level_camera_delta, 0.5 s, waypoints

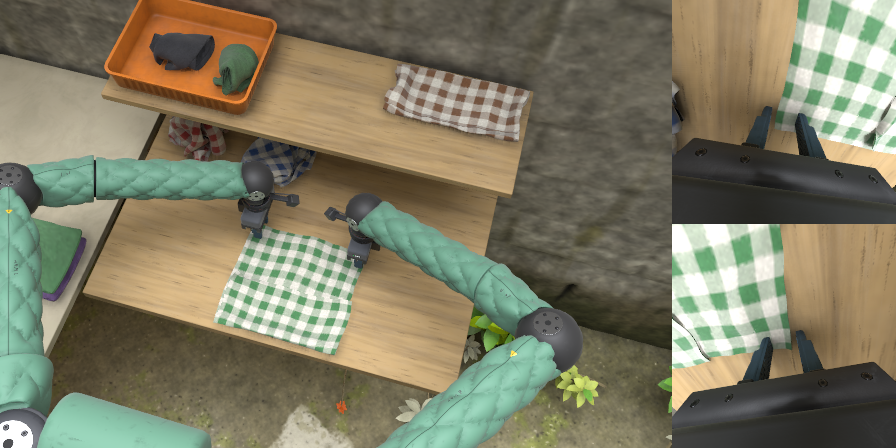R 70 1692 798, -1 100 -3, 28 3 96, 34. L -175 1692 878, -1 100 -3, -27 -3 -96, 34. Base. Camera 1705, 0 89 46, 100 -1 0

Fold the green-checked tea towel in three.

R498501491500500500482 L497502491500500500481 B500500500
